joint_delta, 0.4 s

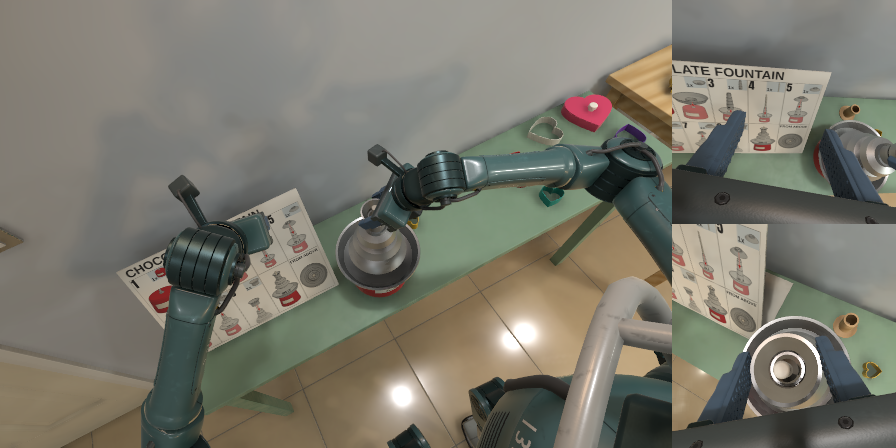R joints 80 25 -74 101 -119 76 36, 532 3 300, 47 33 -82, 61 -79 3, 56. L joints 70 45 -35 109 -119 101 33, 538 237 426, 63 -13 -77, -19 -98 1, 68. Torso joints 432. Base. Camera 183 171 918, 50 -13 -86, -44 -89 -13

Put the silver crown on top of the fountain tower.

R485505503496505483497494 L500499499499499500499500 B500500500
